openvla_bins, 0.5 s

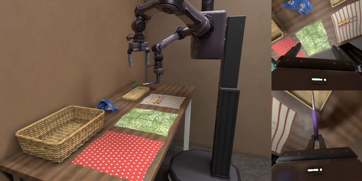R 192 -74 1676, 3 96 28, -23 -27 94, 14. L 20 -155 1136, 3 96 28, 81 -19 56, 110. Base. Camera 489, -3 -96 -29

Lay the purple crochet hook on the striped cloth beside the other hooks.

137 141 83 127 67 109 25 128 128 128 128 128 128 255 128 128 128
